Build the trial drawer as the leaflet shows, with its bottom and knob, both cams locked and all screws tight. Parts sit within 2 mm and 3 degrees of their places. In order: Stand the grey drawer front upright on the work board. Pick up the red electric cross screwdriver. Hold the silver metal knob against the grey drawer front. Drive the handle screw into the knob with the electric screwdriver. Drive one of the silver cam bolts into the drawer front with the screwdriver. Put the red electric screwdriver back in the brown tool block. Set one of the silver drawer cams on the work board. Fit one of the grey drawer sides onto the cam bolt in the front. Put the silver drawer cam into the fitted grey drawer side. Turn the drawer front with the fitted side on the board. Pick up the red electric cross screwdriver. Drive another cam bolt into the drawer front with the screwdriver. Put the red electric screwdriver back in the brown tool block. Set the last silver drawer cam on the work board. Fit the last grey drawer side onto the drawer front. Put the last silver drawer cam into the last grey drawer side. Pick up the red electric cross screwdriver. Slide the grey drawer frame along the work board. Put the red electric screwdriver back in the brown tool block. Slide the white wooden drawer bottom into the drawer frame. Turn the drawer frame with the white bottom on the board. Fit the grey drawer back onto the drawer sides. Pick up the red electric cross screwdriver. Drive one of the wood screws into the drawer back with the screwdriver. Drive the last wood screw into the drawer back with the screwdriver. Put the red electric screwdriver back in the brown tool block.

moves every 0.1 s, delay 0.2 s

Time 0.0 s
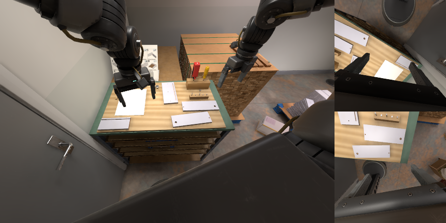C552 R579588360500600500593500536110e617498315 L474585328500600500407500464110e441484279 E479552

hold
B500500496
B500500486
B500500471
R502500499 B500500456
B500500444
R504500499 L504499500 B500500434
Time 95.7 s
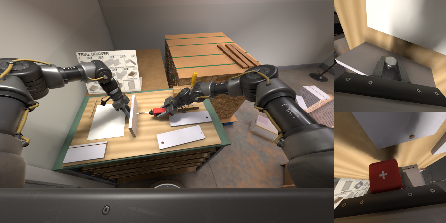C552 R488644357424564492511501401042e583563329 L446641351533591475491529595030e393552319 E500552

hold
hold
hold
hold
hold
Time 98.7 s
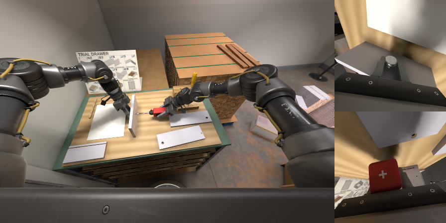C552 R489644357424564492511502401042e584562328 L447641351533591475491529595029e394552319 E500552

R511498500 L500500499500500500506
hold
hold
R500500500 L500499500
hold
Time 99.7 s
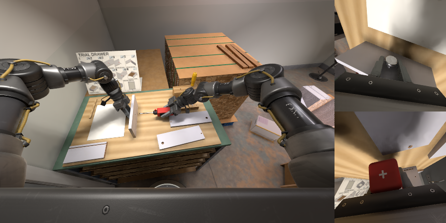C552 R494645358424564492511501401042e587562328 L446642351533591475491529595035e393552319 E500552

R516472504484518498500 L493495499
R509474503478524498500 L485490498501502501492
R505475503473528498500 L470487500504508500500
R503475504472530498500 L457487502507515500500e483479490
R504477504473530498500 L448488507510523499500e485477490
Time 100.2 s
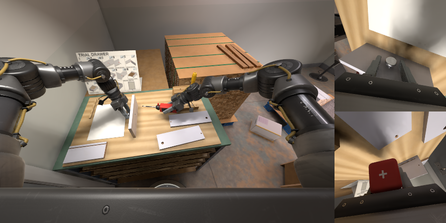C552 R498635359424565497481474405042e595556326 L441639351532592475494528596049e390550318 E500552

R504478503473530498500 L447488510512529500500e490476492
R505480503473530499500 L457487514513534500500e499479497
R505481504473530499500 L470486517514536501500e504481500
R505483504473531500500 L485486520514537502500e510485504
R505483504473531501500 L496487521513538502500
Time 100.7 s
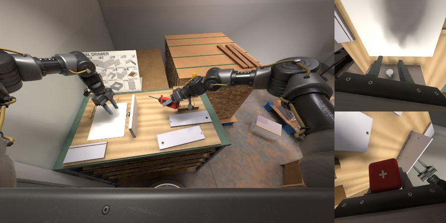C552 R501625361427568505441441445042e601553325 L420633356523596481539509592042e387539315 E500552

R504484503474531501500 L509486524512538503500e522489511
R505485504474532501500 L519487525512538504500e527490513
R505485504475532502500 L532486526511536504500
R505485504475533503500e505495498 L541488526510534505500
R505485504476533504500 L549488525508530505500
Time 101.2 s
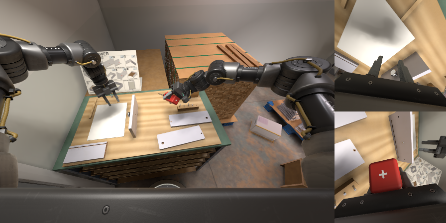C552 R503618363430571512430429509042e604552323 L424627367509599491585497553042e397534320 E500552

R505486504477532504500 L551490523507526504500
R506487504476533505500 L546492519505521503500e542501512
R505487504477533505500 L536494514504516503500e532503508
R504487504477534506500 L521497508502509502500
R503486504478534506500
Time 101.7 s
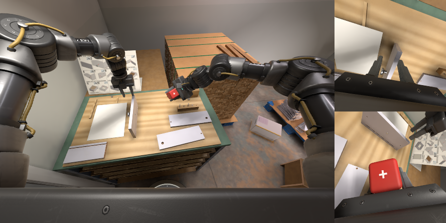C552 R505612365434572521456441568042e605552323 L446623378501600499599500514042e418531326 E500552

R504487503478534507500
R504487504479534508500e501496500
R505489504480534509500e500497500 Le500499500
R506488505481535510500e500497500
R508489505481535510500e500498500 Le500501500
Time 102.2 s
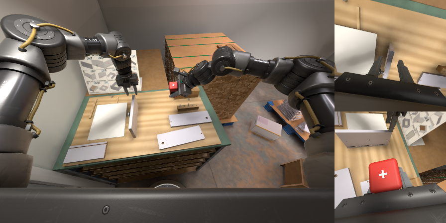C552 R507606367440574531509468594042e606551322 L448623379500600500599500511042e421532327 E500552

R511486508482533510500e501494499
R520483515485528509500
R530481522489521507500
R530492521494512504500
R522506515
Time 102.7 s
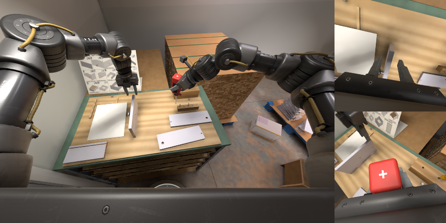C552 R517599374447575539558499581042e609548321 L448622379500600500599500511042e421531327 E500552

R510514507
R503511503
R500505500
hold
hold
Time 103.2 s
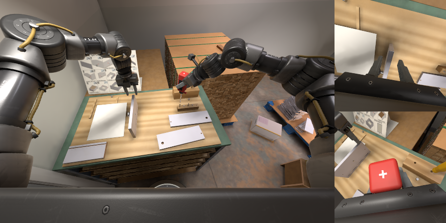C552 R520603377447575539560501580042e611551320 L448622378500600500599500511042e421531327 E500552

hold
R500499499
R500500499 L500507500
R500502498 L500519500
R501504499 L501530500501500499500
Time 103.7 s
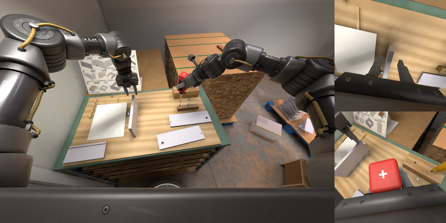C552 R521603377447575539560500580042e611551320 L448623379500600500599500511042e421532327 E500552

R501505499 L501534500
R501504500 L500530500
L500523500500500500500
L500513500
L500507499
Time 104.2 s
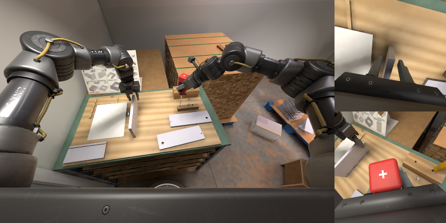C552 R521606377447575539560500580042e612553319 L448636379501600500599499511042e421541328 E500552

hold
hold
L500499499500500500460
L500499499500500500460
L500499499500500500460
hold
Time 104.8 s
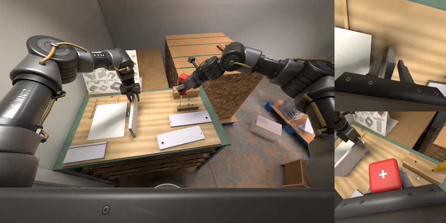C552 R521606377447575539560500580042e612553320 L448638379500600500599500511042e421542329 E500552

L500499500500500500472
hold
R500499499
hold
hold
hold
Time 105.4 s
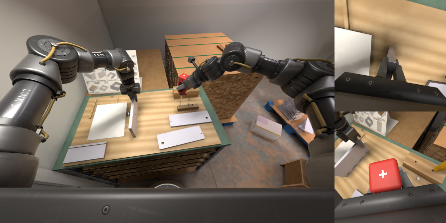C552 R521606377447575539560500580042e612553320 L448638379500600500599500511016e421542329 E500552

hold
hold
R500496500
R500494500
R500496500
R500501499
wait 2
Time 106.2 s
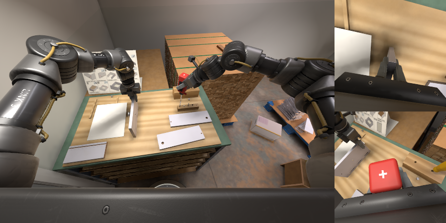C552 R521605377447575539560500580042e612553320 L448638379500600500599500511016e421542329 E500552

hold
R500499499
hold
R500500500
R500501500
R500502499
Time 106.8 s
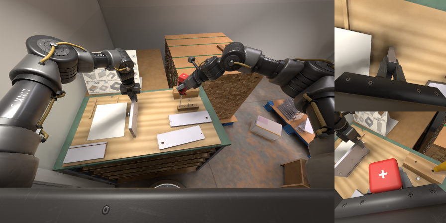C552 R521605377447575539560500580042e612553320 L448638379500600501599500511016e421542329 E500552

R500503499
R500503499
R500504499
hold
R501504500499500499500
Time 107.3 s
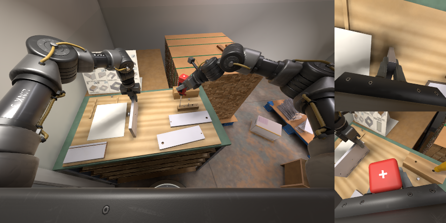C552 R521606377447575540560500580042e612554320 L448638379500600501599500511016e421542329 E500552

hold
hold
hold
R500502499
hold
